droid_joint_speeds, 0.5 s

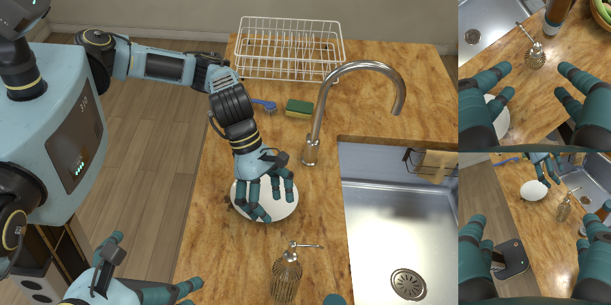R joints -5 63 49 124 -53 96 -115, 338 -282 431, 27 77 -58, 92 -38 -8, 112, tips 19 -66 131, 19 66 131, -19 66 131, -19 -66 131. L joints 71 19 -62 104 -123 89 -53, 503 -44 290, 40 -33 -85, -61 -80 2, 54, tips 19 35 131, 19 -35 131, -19 -35 131, -19 35 131. Torso joints 861. Camera 476 -524 925, -8 70 -71, 99 12 0

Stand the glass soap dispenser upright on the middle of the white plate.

[0.00, 0.00, 0.00, 0.00, 0.00, 0.00, 0.00, 0.00, 0.000, 0.000, 0.000, 0.000, 0.000, 0.000, 0.000, 0.000, 0.000, 0.000, 0.000, 0.000, 0.01, -0.10, -0.07, -0.13, -0.05, 0.00, 0.05, 0.52, 0.000, 0.000, 0.000, 0.000, 0.000, 0.000, 0.000, 0.000, 0.000, 0.000, 0.000, 0.000, 0.000]
